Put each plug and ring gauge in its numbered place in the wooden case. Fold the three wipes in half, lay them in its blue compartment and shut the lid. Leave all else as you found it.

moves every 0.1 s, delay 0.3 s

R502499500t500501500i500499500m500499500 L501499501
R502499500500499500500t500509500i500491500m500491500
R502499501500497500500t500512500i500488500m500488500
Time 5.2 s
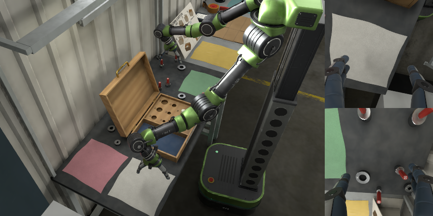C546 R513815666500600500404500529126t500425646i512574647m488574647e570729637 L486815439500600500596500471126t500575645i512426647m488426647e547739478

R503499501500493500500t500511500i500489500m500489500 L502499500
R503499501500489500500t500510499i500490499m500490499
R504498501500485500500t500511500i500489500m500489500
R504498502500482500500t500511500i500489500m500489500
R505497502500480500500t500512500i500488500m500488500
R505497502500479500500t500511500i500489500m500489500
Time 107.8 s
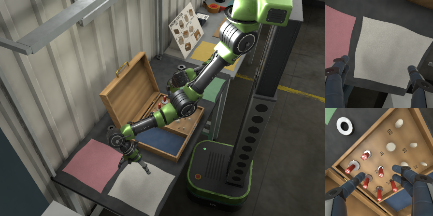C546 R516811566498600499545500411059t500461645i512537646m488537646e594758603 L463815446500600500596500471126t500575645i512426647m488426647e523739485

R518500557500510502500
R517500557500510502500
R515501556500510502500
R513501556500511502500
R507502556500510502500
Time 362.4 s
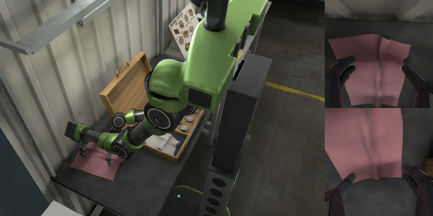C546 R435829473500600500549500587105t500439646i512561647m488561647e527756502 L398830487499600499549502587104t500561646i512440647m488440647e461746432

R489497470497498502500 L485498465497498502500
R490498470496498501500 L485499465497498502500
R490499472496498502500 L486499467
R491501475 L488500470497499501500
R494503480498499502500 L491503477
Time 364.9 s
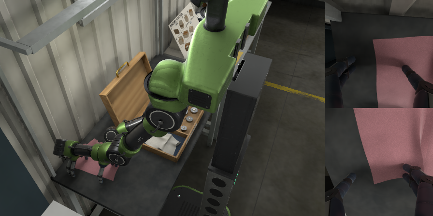C546 R426835452496600492545509589105t500439646i512561647m488561647e514750495 L387836463496600492545509589104t500561646i512440647m488440647e457746425

R501502500 L501503500
R501502500
R501503500m500499500
R499503497 L500502498
R498502494i500499500 L499501496
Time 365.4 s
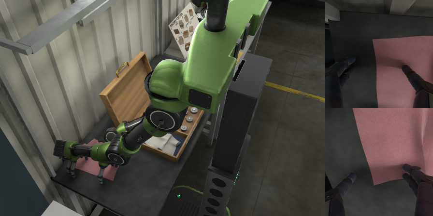C546 R426836452496600493545508589105t500439646i512561647m488561646e514750495 L387836463496600493545508589104t500561645i512440647m488440647e456745425

R497501492 L498501494
R496500490i500496501m500496501 L497501493
R496500489i500495501m500495502 L497501492
R496500488i500494501m500494502 L497501491t500496501
R496500488m500493502 L497501490
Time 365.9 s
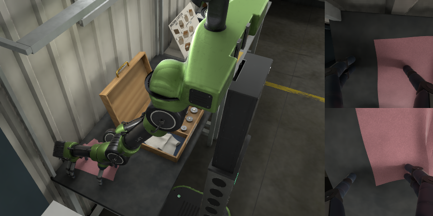C546 R425836450497600494545507589108t500439646i512564646m488564646e511748493 L386837462496600493545508589108t500565645i512440647m488440647e455745424

R496500489i500494501 L497501490t500494502
R496500489m500491501 L497501491
R495500489m500491501 L497501491t500493502
R496500489m500491501 L497501491t500492502
R495500488 L497501491t500492502
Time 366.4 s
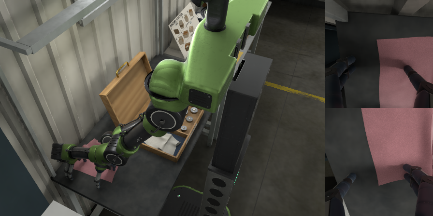C546 R423836446497600494545507589106t500439646i512560646m488564646e508746491 L384837459496600493545508589108t500565645i512440647m488440647e454744423

R496500488i500497501 L497501491t500491502
R496500488 L497501491t500491502
R496500489i500498501 L497501491t500491502
R496500489 L497501490t500491502
R496500489m500496502 L497501490
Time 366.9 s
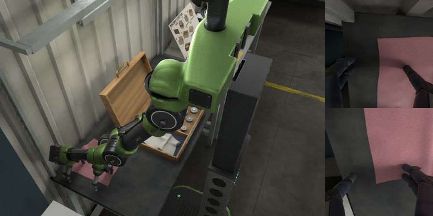C546 R421836441497600494545507589103t500439646i512559647m488559646e503743488 L383837456496600494545507589107t500564645i512440647m488440647e453743422

R496500489 L497501490t500491501
R496500489 L497501491
R496500489m500494501 L498501491
R498500492 Lt500494501
Rm500493501 Lt500495501
